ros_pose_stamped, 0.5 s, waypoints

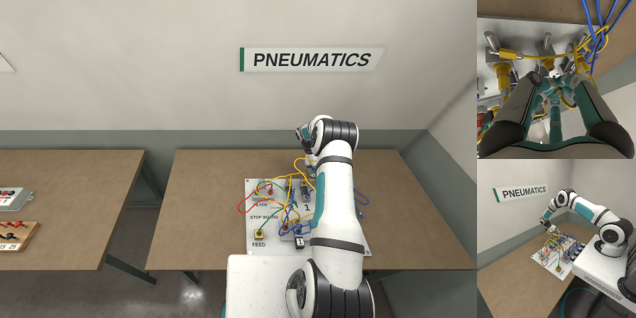R 594 -234 104, -43 -44 -79, -55 -56 62, 8, tips 0 -7 141, 9 -2 145, 10 9 144, -11 10 143, -10 -2 145. Base. Camera 21 186 933, 64 0 -77, 0 -100 0
pose: {position: {x: 0.5940, y: -0.2336, z: 0.1038}, orientation: {x: 0.875, y: -0.358, z: -0.124, w: 0.302}}
gripper: {position: 0.0075}
thumb: {thumb_x: 0.0000, thumb_y: -0.0067, thumb_z: 0.1414}
index: {index_x: 0.0093, index_y: -0.0018, index_z: 0.1447}
middle: {middle_x: 0.0105, middle_y: 0.0091, middle_z: 0.1443}
ring: {ring_x: -0.0107, ring_y: 0.0100, ring_z: 0.1429}
little: {little_x: -0.0098, little_y: -0.0017, little_z: 0.1450}
base: {forward: 0.0000, left: 0.0000, turn_left: 0.000}

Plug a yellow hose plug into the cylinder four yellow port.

pose: {position: {x: 0.5943, y: -0.2332, z: 0.0957}, orientation: {x: 0.879, y: -0.361, z: -0.116, w: 0.290}}
gripper: {position: 0.0360}
thumb: {thumb_x: 0.0000, thumb_y: 0.0204, thumb_z: 0.1161}
index: {index_x: -0.0335, index_y: 0.0111, index_z: 0.0938}
middle: {middle_x: -0.0179, middle_y: -0.0251, middle_z: 0.0965}
ring: {ring_x: 0.0158, ring_y: -0.0220, ring_z: 0.1002}
little: {little_x: 0.0343, little_y: 0.0101, little_z: 0.0930}
base: {forward: 0.0001, left: -0.0001, turn_left: 0.000}
